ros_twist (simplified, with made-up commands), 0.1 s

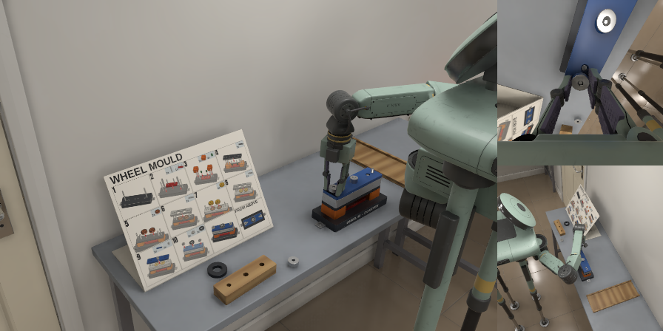R 524 -13 127, 0 0 -100, -94 -35 0, 28. Base. Camera -223 896 865, 67 -54 -50, -62 -78 0

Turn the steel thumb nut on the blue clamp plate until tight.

twist: {linear: {x: 0.000, y: 0.000, z: 0.000}, angular: {x: 0.00, y: 0.00, z: -0.50}}
gripper: {position: 0.043}
cmd_vel: {linear: {x: 0.000, y: 0.000}, angular: {z: 0.00}}
